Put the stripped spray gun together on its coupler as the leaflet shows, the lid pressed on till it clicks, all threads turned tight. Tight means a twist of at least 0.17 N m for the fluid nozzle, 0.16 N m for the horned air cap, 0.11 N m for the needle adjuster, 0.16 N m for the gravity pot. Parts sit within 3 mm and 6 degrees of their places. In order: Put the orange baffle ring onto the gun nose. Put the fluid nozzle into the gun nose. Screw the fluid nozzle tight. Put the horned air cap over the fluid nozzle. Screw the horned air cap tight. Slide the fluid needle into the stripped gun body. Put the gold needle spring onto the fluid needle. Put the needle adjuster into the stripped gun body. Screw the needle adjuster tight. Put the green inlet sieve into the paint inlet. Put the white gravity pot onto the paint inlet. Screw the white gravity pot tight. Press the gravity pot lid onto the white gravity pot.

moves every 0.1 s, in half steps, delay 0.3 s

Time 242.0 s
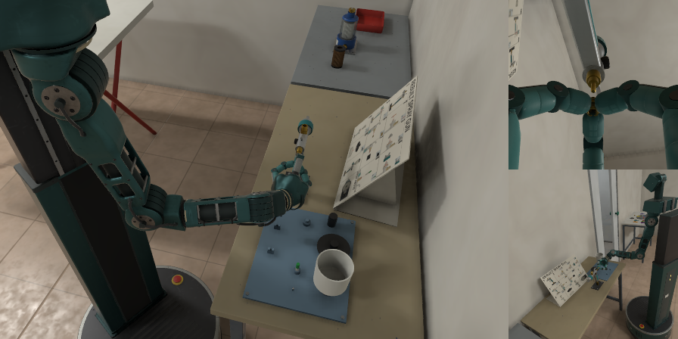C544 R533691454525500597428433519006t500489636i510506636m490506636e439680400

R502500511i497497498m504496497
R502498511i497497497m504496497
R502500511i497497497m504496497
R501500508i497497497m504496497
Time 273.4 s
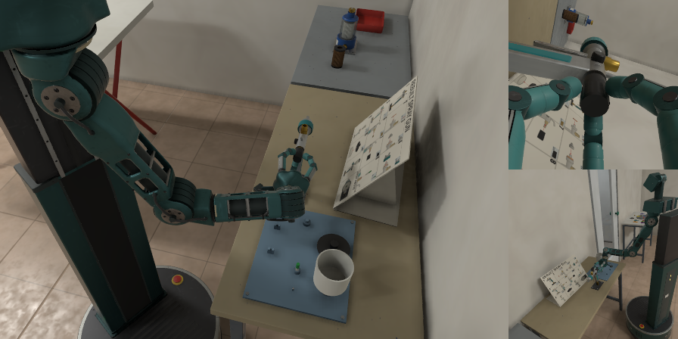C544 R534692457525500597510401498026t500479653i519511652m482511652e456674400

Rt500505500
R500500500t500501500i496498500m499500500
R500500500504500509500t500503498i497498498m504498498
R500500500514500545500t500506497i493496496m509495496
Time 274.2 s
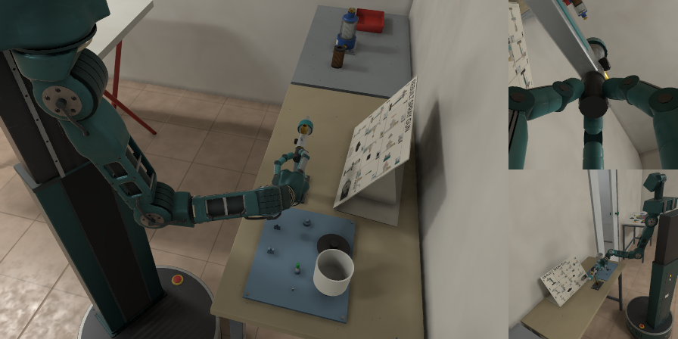C544 R534692457525500597455411512021t500482652i515509652m483510652e445678401

R500500498529498609500t500509496i490494495m511494494
R500500498529498609500m511494495
R500500498529500609500
R500500498531500609500
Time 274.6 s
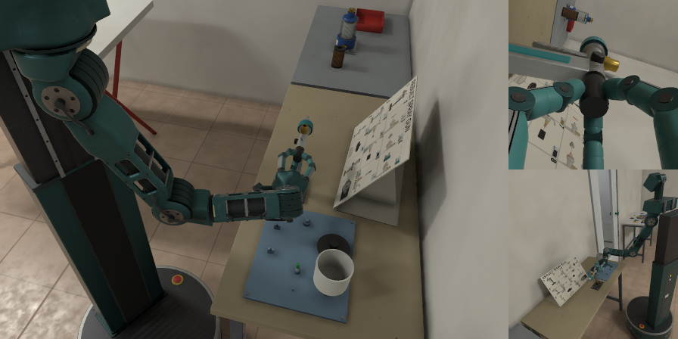C544 R534692457526500597530405492020t500482652i515509652m484509652e458673400

R500500498528500603500
R500500498518498566500
R500500498507498526500
R500500498501500504500
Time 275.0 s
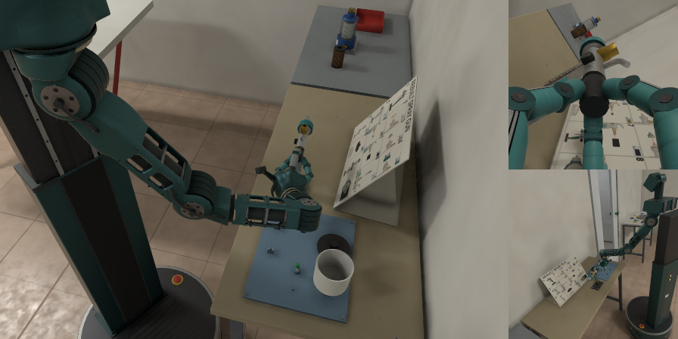C544 R534692457526500597587457477019t500483652i516509652m484509652e470666399

hold
hold
Rt500506497i492496496m508495496
R500500498498500491500t500502499i497498499m503498499
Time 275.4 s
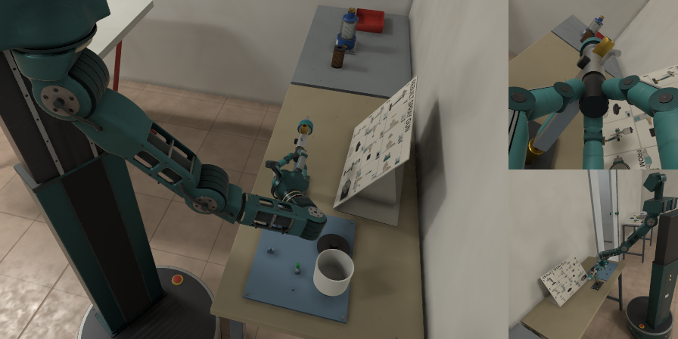C544 R534691457525500597596486475019t500483652i515509652m484509652e476662398

R500502500488500455500t500499500i501500500m499500500
R500502500477500416500t500499500i501501500m499501500
R500500500472500395500t500498500i501501500m498501500
R500498500471500391500t500498500i501501500m498501500
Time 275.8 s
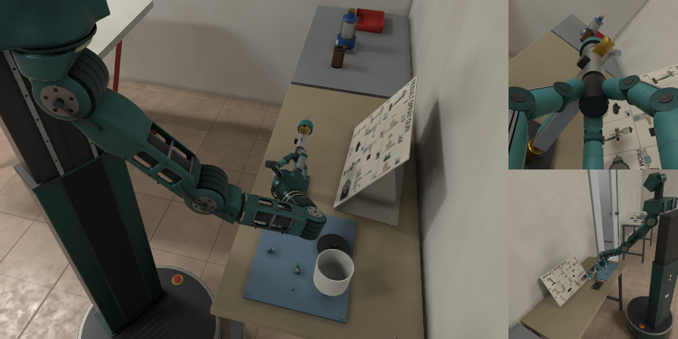C544 R534691457525500597596484475020t500482652i516509652m484509652e475662398

R500500500469500391500t500498500i501501499m498501500
R500500500469500391500
R498500500471500389500t500499500
R498498502471500389500t500499500i501500500
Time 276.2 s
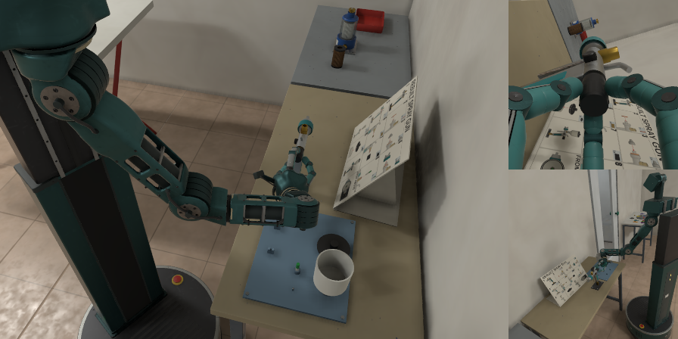C544 R534692457525500597564425483025t500480652i518511653m482510652e465669399

R498500502471502391500
R500500500474502400500t500503500i499499501m502499500
R500500500483502436500t500505500i497498501m504498500
R500500500493502474500t500505500
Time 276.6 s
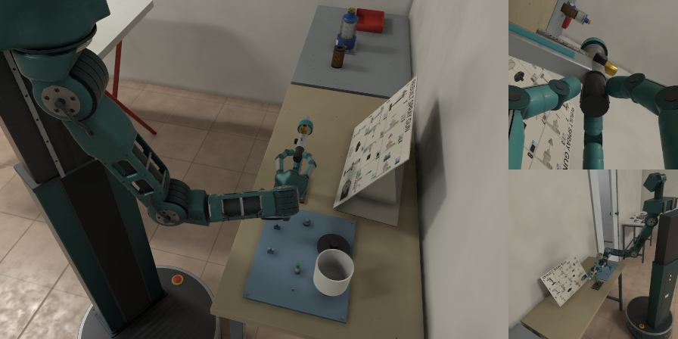C544 R534692457524500597490401502027t500478652i519511652m481511652e452676400

Rt500504500i495497500m504498500
R500500500504500509500t500502499i497498499m503498499
R500500500514500545500t500505497i493496496m508496496
R500500500523500584500t500506497i492496495m509495495
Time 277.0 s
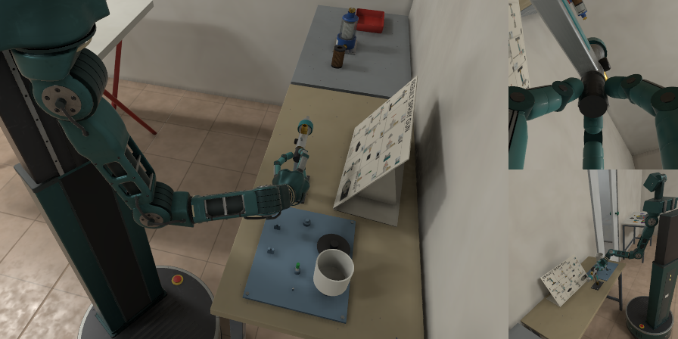C544 R534691457525501597445418515022t500481653i517510653m483510653e444679401

R500500500527500607500i493496496
R500500500529500611500t500506497i493496496
R500500498531498611500t500507497i491495496m510494495
R500502498531498611500t500508496i490494495m511494494
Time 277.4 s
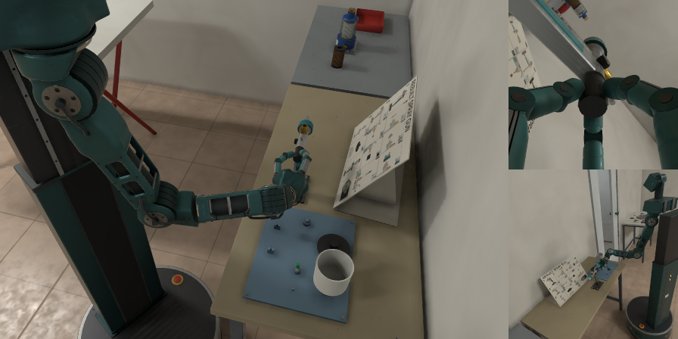C544 R534691457525500597471404507020t500482652i516509652m484509652e448677401

R500500498529498609500
R500500498529500609500
R500502498531500611500
R500502498528500603500t500506497i493496496m508495496
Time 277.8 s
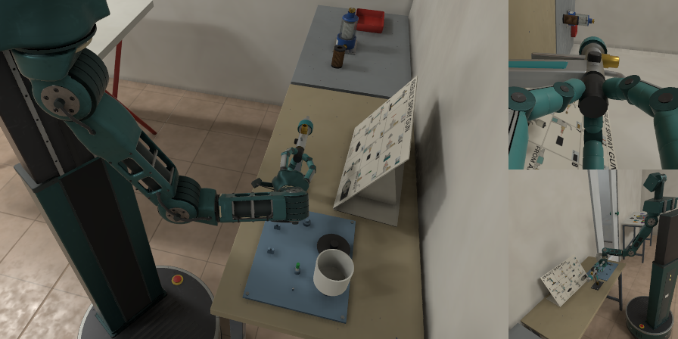C544 R534691457526500597548413487019t500483652i516509652m484509652e462671400

R500500498517498564500t500502499i497499499m503498499
R500500498505498519500t500499500i501500500m499500500
R500502500489500461500t500499500m499501500
R500502500477500416500t500499500i502501500m498501500
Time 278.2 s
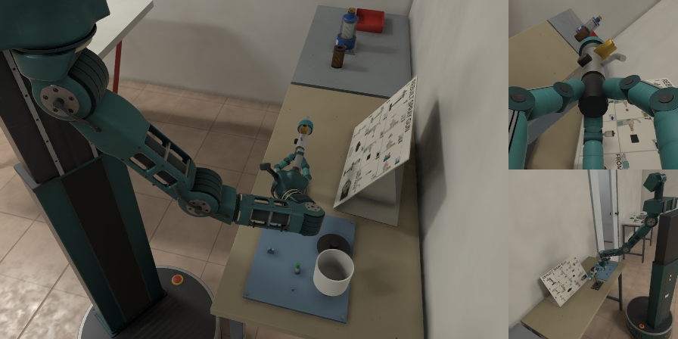C544 R534691457526500597593474475019t500483652i516509652m485509652e474664399

R498500500471500393500t500498500i502501500m497501500
R500498500471500389500
R500500500471500389500
R500500500471500391500t500499500
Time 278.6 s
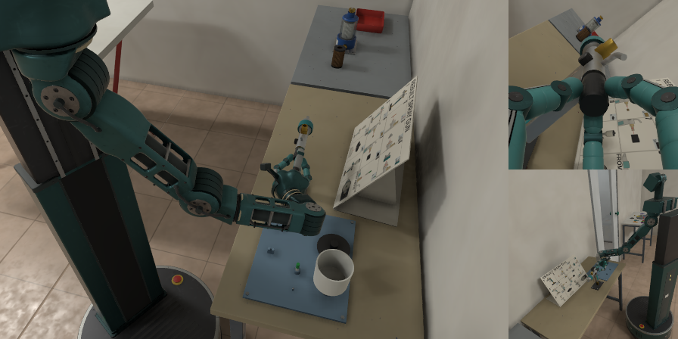C544 R534692457525501597587457478024t500480652i518511653m483510652e471665399

R498500500471500391500t500499500
R498498502471500391500m499500500
R498498502471502391500t500499500
R500500500472502397500t500502500i497498500m502499500
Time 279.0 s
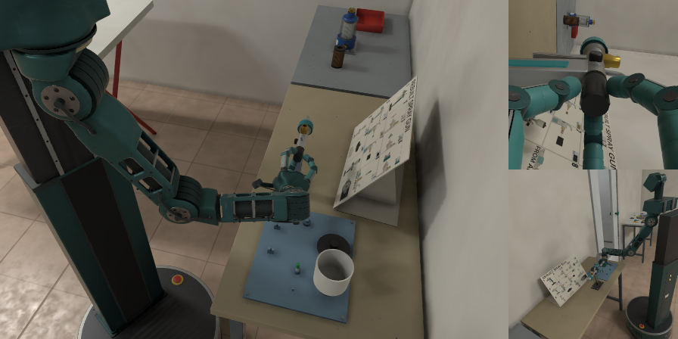C544 R534692457525500597530405492027t500478652i519511653m481511652e459673400

R500502500482502434500t500505500i495497500m504498500
hold
R500500500t500505500i496498500m504498500
R500500500504500509500t500502499i497498498m504498498
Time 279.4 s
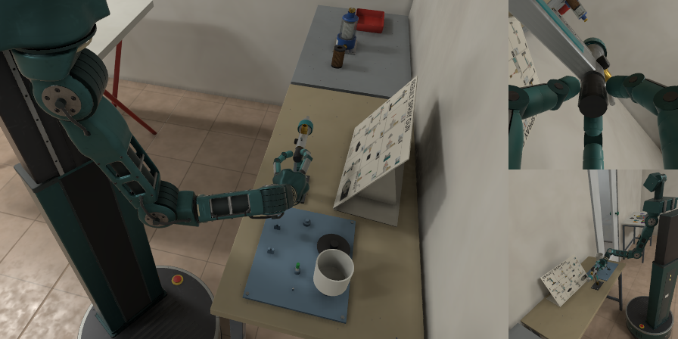C544 R534691457525501597455412512028t500478652i519511653m481511652e446678401

R500500500514500545500t500505497i492496496m508496496
R500500500523500586500
R500500500527500607500i493496496
R500500498529500609500t500506498i492495496m508495496
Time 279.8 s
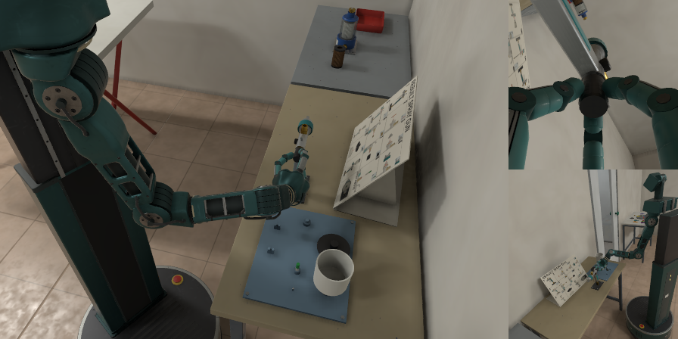C544 R534692457525500597447417514021t500481653i516509653m483510653e444679401

R500500498529500609500t500507497i491495495m509495495
R500500498531498611500i490494495m510494495
R500500498531498611500
R500500498531498609500t500507497
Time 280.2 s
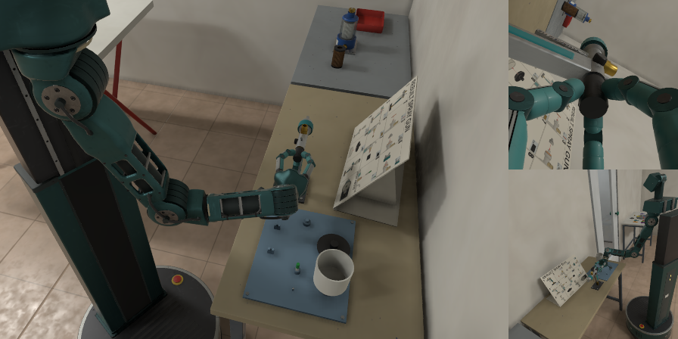C544 R534692457526500597510401497020t500482652i515509652m484509652e455675400

R500500498529500609500
R500500498528500603500
R500500498518500566500
R500500498507498528500
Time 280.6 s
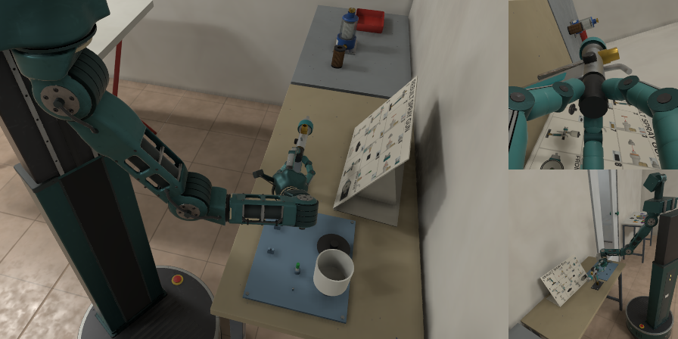C544 R534691458526500597577439480019t500482652i515509652m484509652e468668399

hold
R500502498500500500500
hold
Rt500506497i492495496m507496496
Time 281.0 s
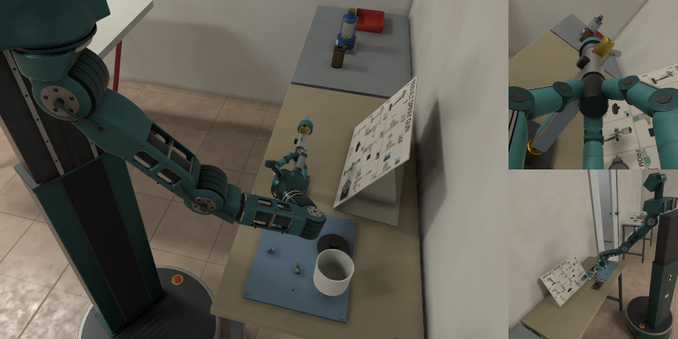C544 R534691458525500597596486475019t500482652i515509652m484509652e476662399

Rt500502499i497498499m502499499
Rt500499500i501500500m499500500
R500502498500500498500t500499500m499501500
R500500500498500491500t500498500i501501500m498501500
R502500500488500455500t500498500i501501499m498501500
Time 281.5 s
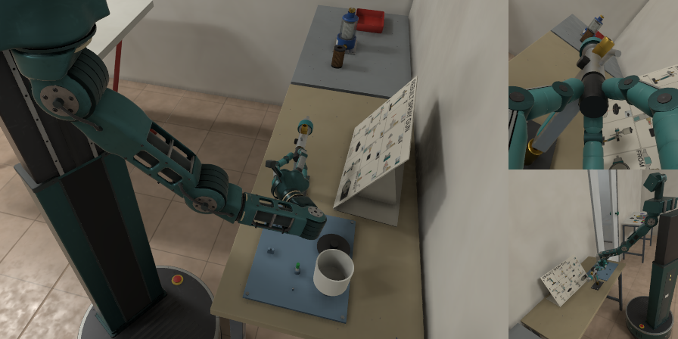C544 R534691457525500597596486475021t500481652i516509653m484509652e476662399

R500500500477500416500t500498500
R498498500470500395500t500499500i501501499
R498498502471500391500
R498498502471500391500
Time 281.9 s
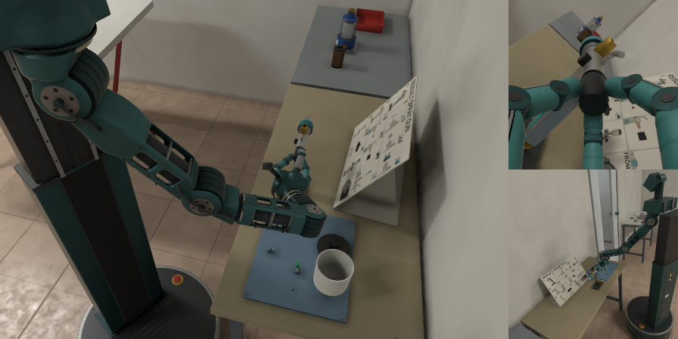C544 R534692457525500597591465476025t500479652i518510652m482511652e474663399

R500500500471500391500i501501500
R500500500469500391500t500499500m499500500
R500500500471500391500
R498498500471502391500
